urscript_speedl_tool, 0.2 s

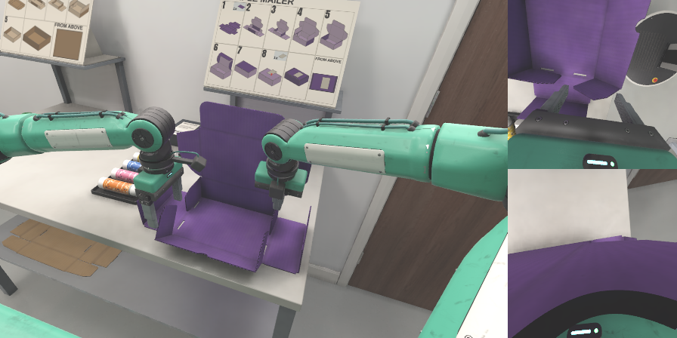R 91 435 498, 6 98 20, 96 0 -29, 0. L -181 433 460, 1 100 1, -32 1 -95, 90. Base. Camera 521, 4 55 83, 100 -7 0

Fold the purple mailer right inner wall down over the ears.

speedl(in_tool([0.001, 0.001, 0.002, 0.00, 0.00, 0.00]), a=5) # right
rq_move(255) # right
speedl(in_tool([0.001, -0.095, -0.029, 0.00, 0.00, 0.00]), a=5) # left
rq_move(46) # left
set_base([0.000, 0.000, 0.00])
